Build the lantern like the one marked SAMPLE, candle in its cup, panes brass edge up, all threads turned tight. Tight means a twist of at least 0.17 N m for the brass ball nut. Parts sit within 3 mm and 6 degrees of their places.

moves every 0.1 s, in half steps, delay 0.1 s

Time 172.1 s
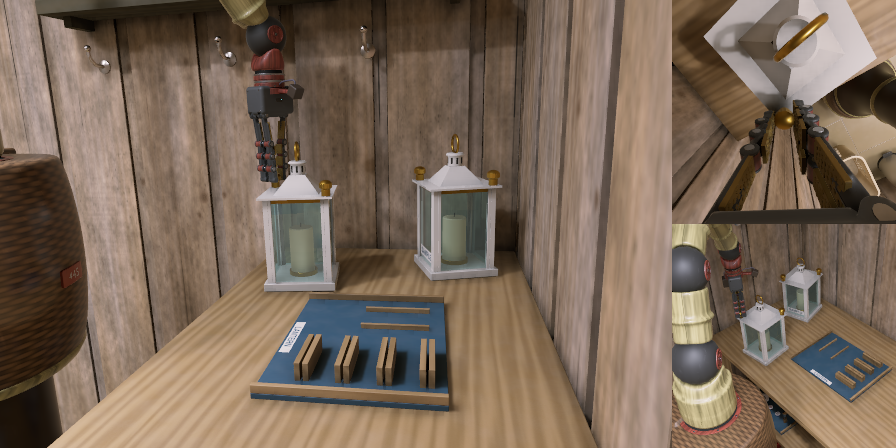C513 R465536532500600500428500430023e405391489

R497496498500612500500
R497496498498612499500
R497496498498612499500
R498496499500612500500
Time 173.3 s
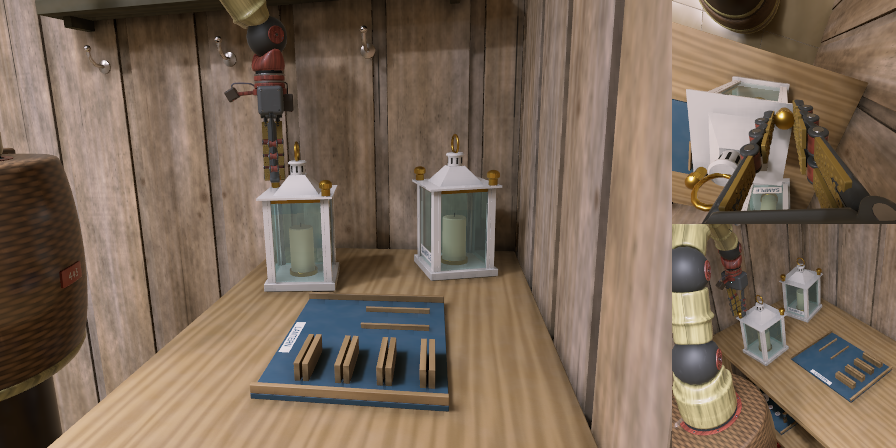C513 R465536532499600500498500600023e406391489

R499496497499612497500
R499496497499612497500
R499496497500612500500
R499496497500612500500
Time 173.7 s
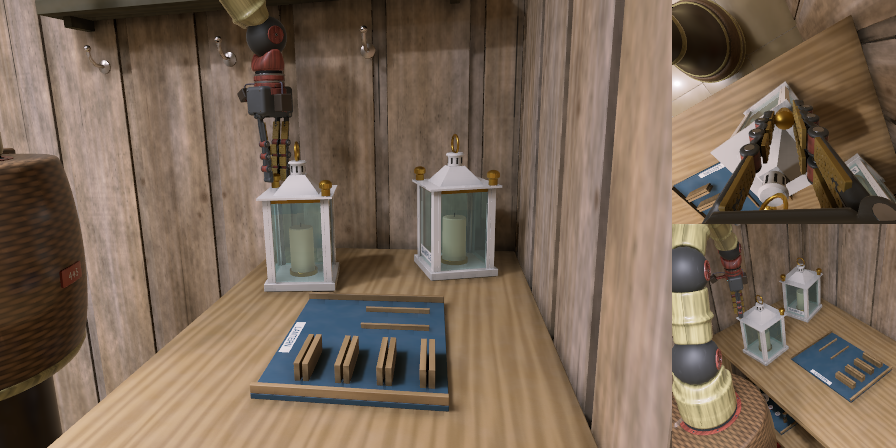C513 R465536533499600500569500573023e406391489

R499496497500610500500
R499496497498610499500
R499496497498612499500
R499496497498612499500
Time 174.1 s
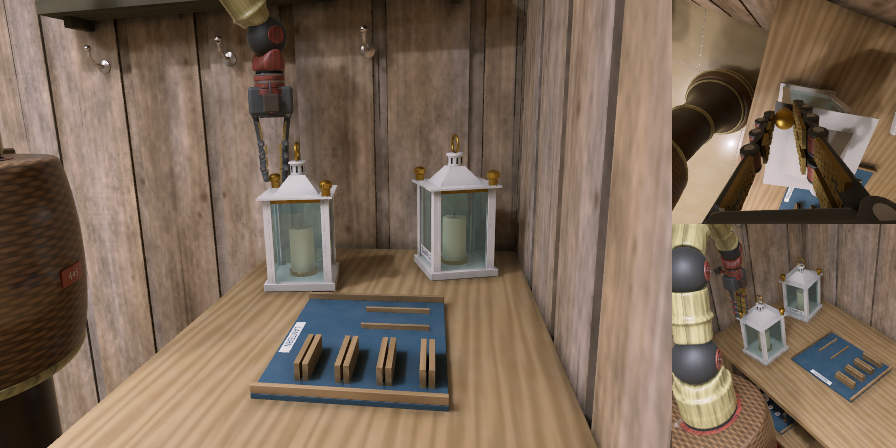C513 R465536533499600501600501505023e406391489

R499494497499608497511
R497496496499586497500
R497496496501558498500
R497496496500528500500
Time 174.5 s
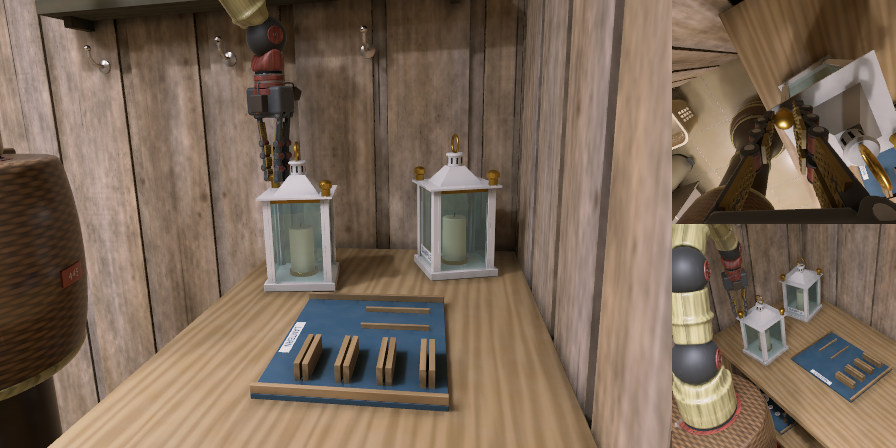C513 R465536533500600501581500442023e405391489

hold
hold
hold
hold
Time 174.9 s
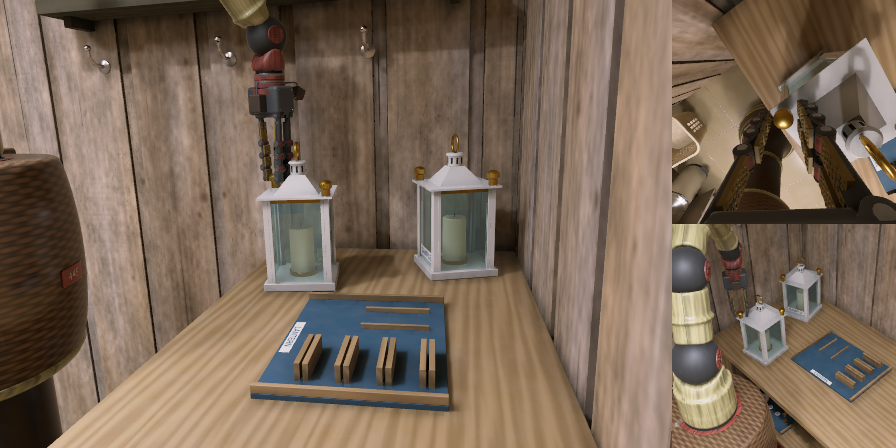C513 R465536533500600501577501436034e405391489

hold
hold
R499496497500478500500
R499496497500452500500
R499496497500422500500
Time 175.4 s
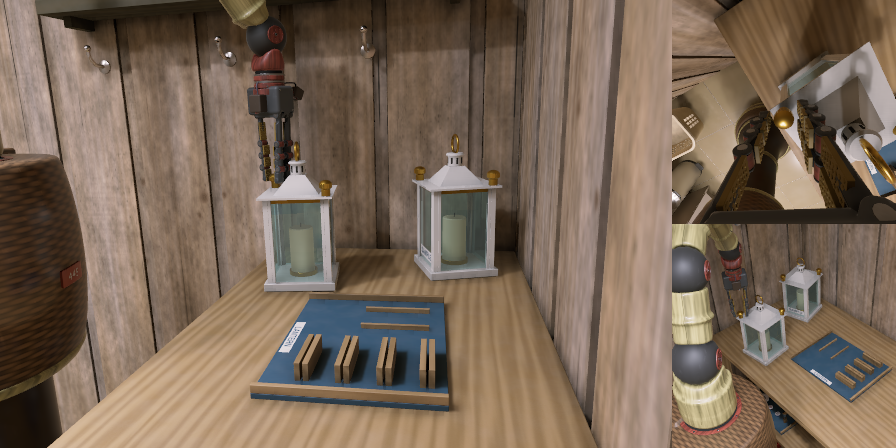C513 R465536533500600500582500443034e405391489

R497496498500402500500
R497496498500390500500
R497496498500388500500
R497496496502388501500
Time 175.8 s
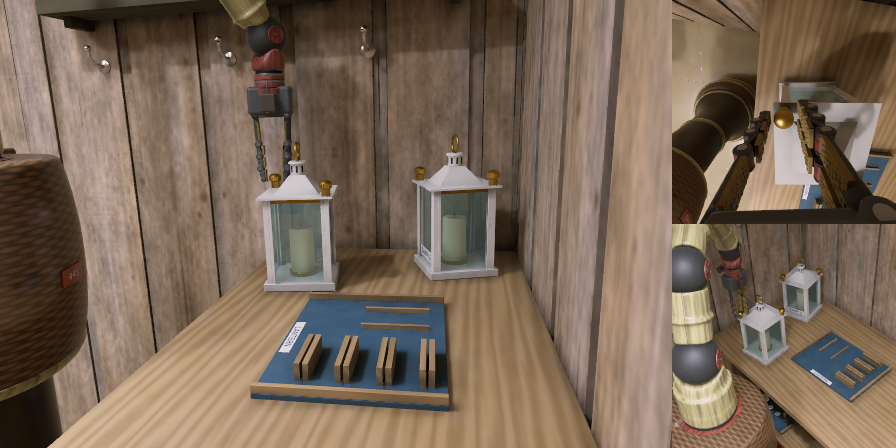C513 R465536533500600500600500507034e405391489

R497496496502388501500
R499496497500388500500
R498496499500388500500
R498498499500388500500
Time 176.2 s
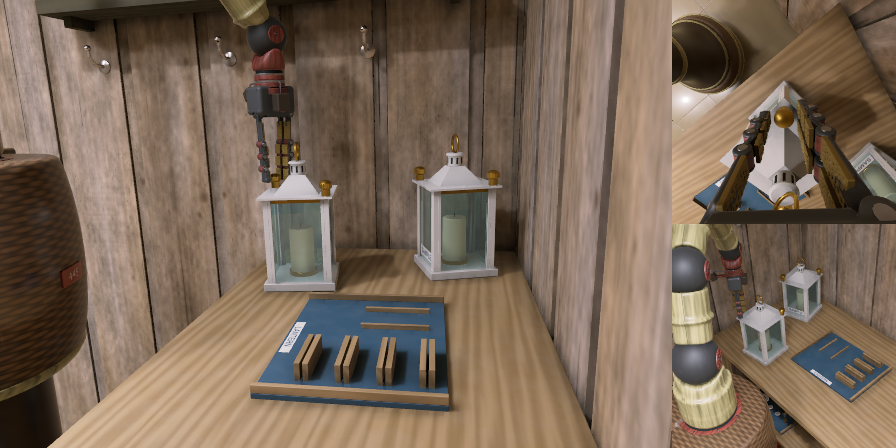C513 R465536532500600500566500575034e405391489

R497498498500390500500
R497496496500390500500
R497496498502388501500
R497496496502388501500
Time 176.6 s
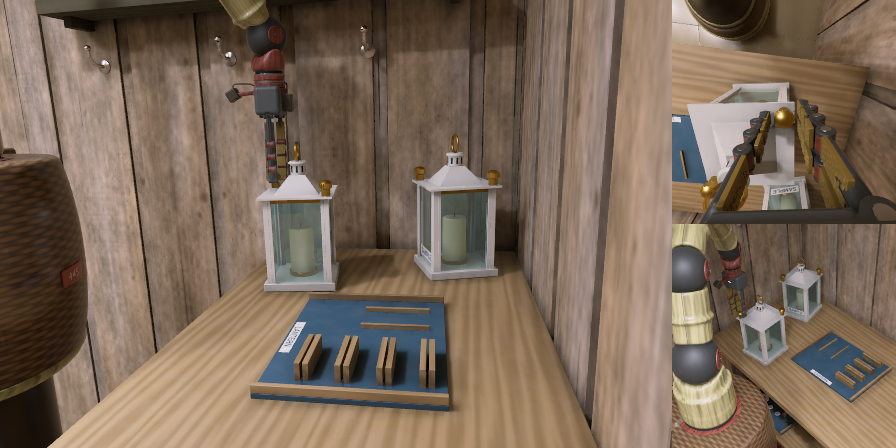C513 R465536532500600499495501600034e405391489

R499496497500388500500
R499496497500388500500
R498496499500388500500
R497498498500388500500
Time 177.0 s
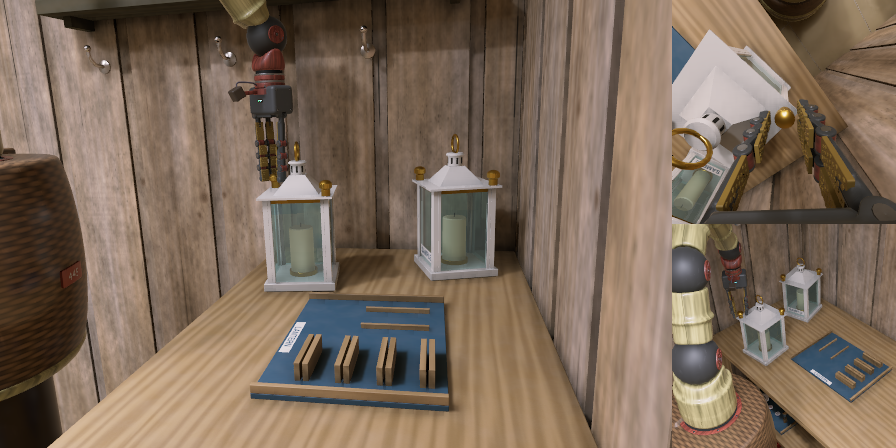C513 R465536532500600500427500568034e405391489

R497496498500388500500
R497496498500390500500
R498496499500390500500
R499496497500388500500
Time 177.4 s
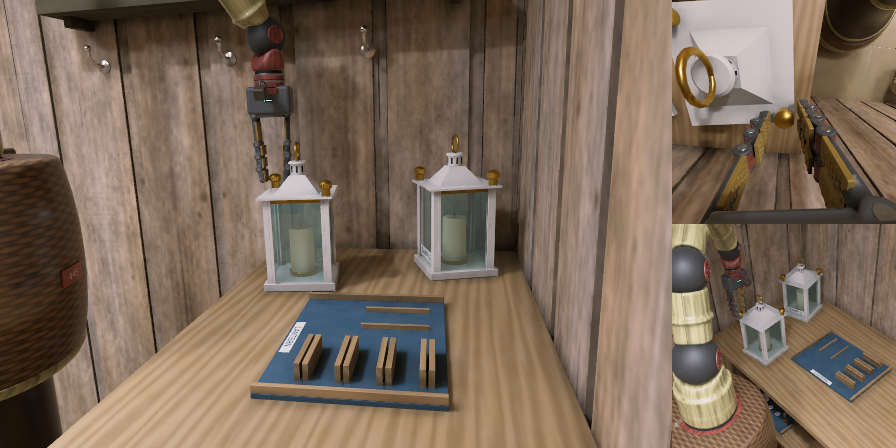C513 R465536533500600499400500498034e405391489

R497496496500388500500
R497496496502388501500
R497496498502388501500
R498496499500388500500
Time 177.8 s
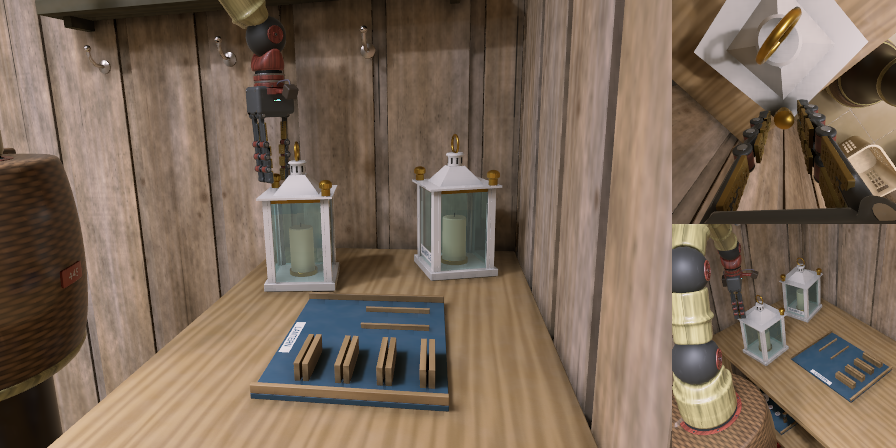C513 R465536532500600500430500428034e405391489

R498496499500388500500
R497498498500388500500
R497498496500394500466
R497496496500416500500
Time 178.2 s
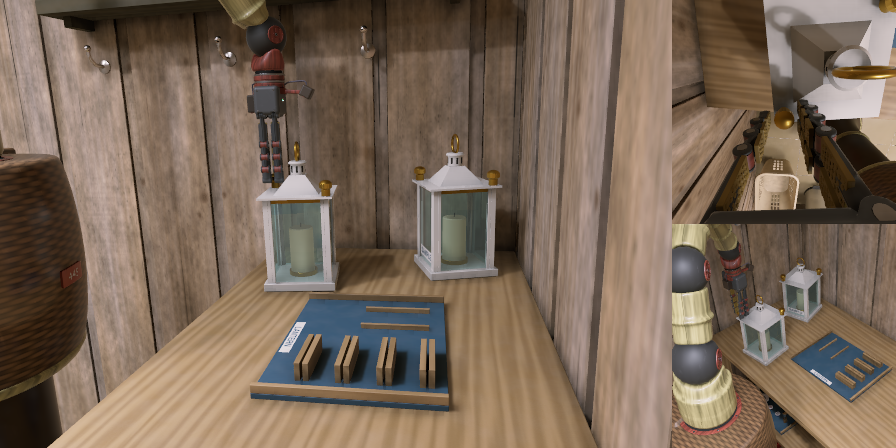C513 R465536533500600500500500400034e405391489

R497494498502442501500
R497496498502470501500
Re512498507
hold
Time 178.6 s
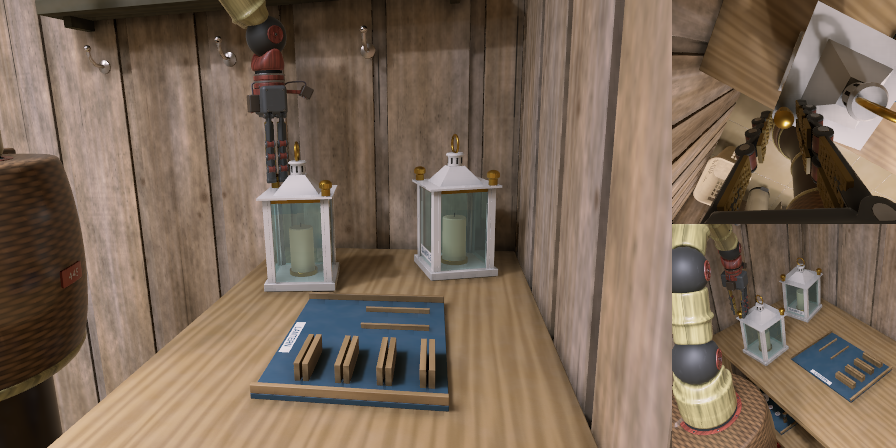C513 R465536533500600500535500406027e405391489

R499496497
hold
hold
hold
R499496497501524498500
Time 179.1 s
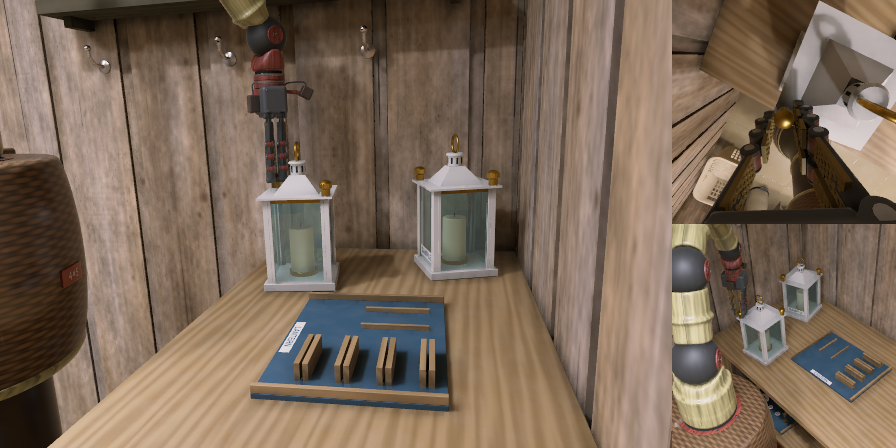C513 R465536533500600500535500406023e406391489

R499496497501550498500
R499496497499582497500
R499496497498604499500
R499496497500618500500
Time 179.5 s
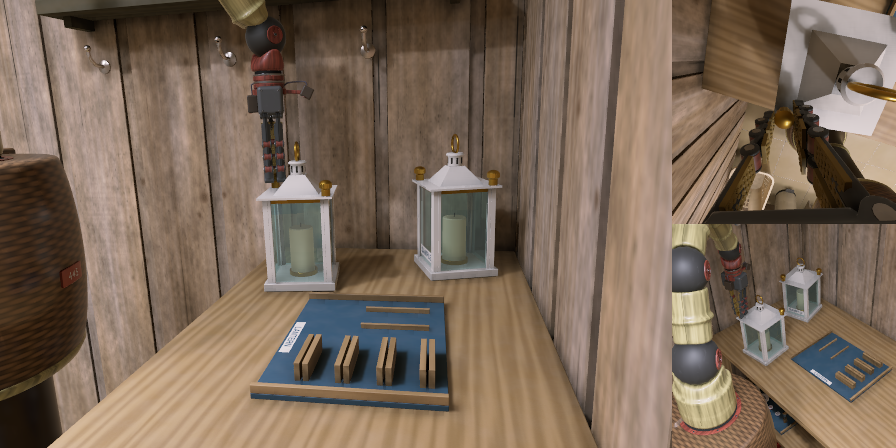C513 R465536533500600500506500400023e406391489

R499496497500620500500
R499496497498620499500
R497496496498620499500
R497496496498620499500
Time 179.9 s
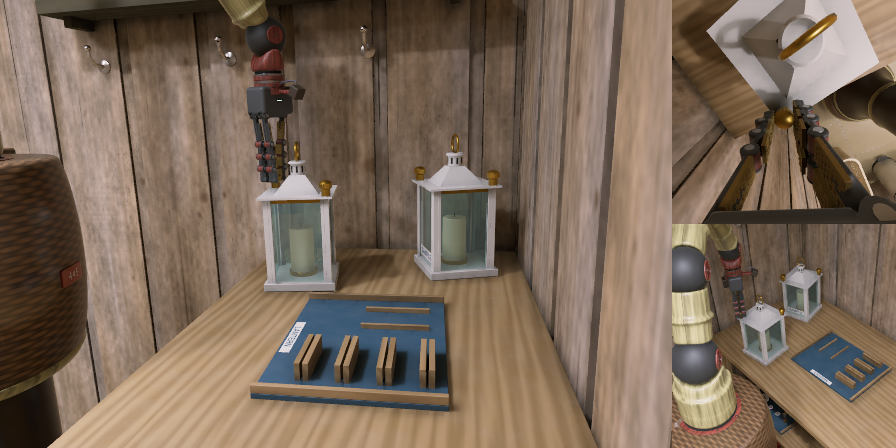C513 R465536533500600500432500427023e406391489

R497496496500620500500
R497496496500620500500
R497496496500620500500
R497496496500620500500
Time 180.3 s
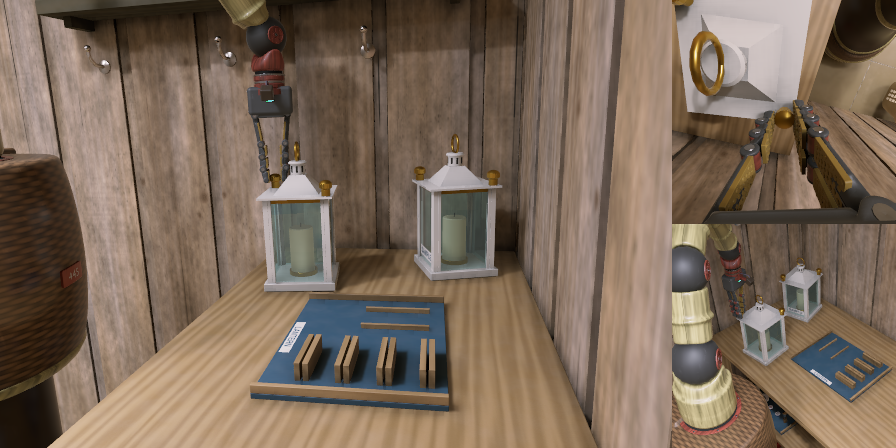C513 R465536533500600500400500501023e406391489

R497496496498618499500
R497496496498618499500
R497494498498618499500
R497494498501620498500
